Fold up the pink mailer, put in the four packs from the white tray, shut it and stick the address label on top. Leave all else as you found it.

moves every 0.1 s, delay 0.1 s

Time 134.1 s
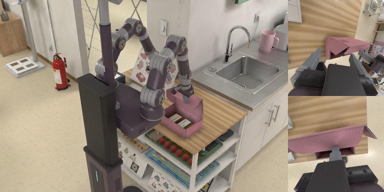C535 R565800673512598517568504427000e541683635 L534788719547583469550446432092e482685704

R508512505499500501500
R492502490493500506500
R479492472489499510512
R488487462494499513500
R504487458502499514512
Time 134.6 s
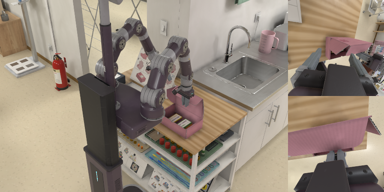C535 R562800664499600507568505427012e543682633 L534788719547583469550446432092e482685704

R517487459508499514500 L503499494500500501500
R525487462512500513514 L507499491500499501500
R528487464514500512500 L508499491
R530487470515500510528 L507499491499499501500
R533487490518499504500 L506499491
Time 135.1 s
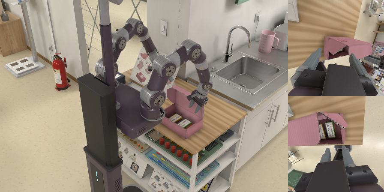C535 R578793644475592531564540435066e558681611 L538788715546583469552446434092e484684702

R536486512520499498526 L506499492
R535487526520499494500 L503500496
R532488531519499492500 L500500499
R519492520512500494500
R505496507505500497500
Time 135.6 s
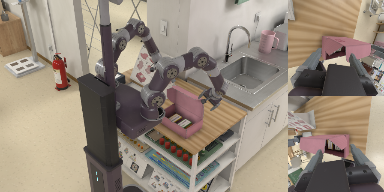C535 R593788655480580556569552450092e564687607 L540788713546583469552446434092e486684701

hold
hold
hold
hold
L499499501
